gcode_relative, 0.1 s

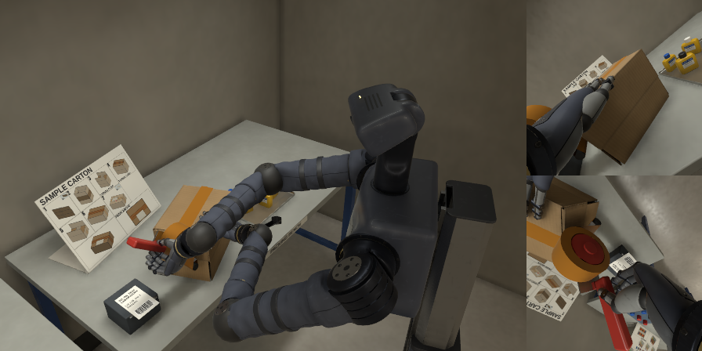R 637 64 269, 98 -17 -11, -11 2 -99, 2, tips 40 41 120, 24 66 127, 4 50 122, -12 52 119, -27 56 109. L 537 -179 135, 40 -21 -89, -80 40 -45, 30, tips 56 -104 74, 27 -144 96, 4 -154 101, -18 -145 96, -40 -123 85. Base. Camera 44 827 1088, 28 -79 -54, -95 -32 -2

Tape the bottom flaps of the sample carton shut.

T1 G91 G1 X0.2 Y-1.0 Z-0.9 A-4.1 B0.7 C0.6 S0.1
T2 G91 G1 X0.0 Y0.0 Z0.0 A0.0 B0.0 C0.0 S15.1
T2 M100 (ring) 0.0 -3.1 -3.9
